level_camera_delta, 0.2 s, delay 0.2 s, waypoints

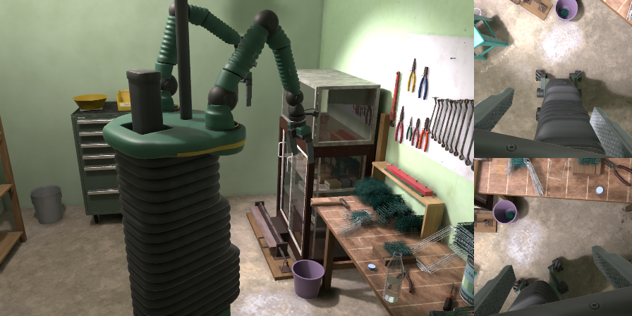R 279 554 1559, 19 98 8, 42 -1 -91, 110. L 22 374 1830, 0 100 -1, 49 -1 -87, 110. Base. Camera 1021, 0 34 94, 100 0 0

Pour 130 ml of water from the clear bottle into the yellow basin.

R499500500500500500500 L499500500500500500500 B517393440
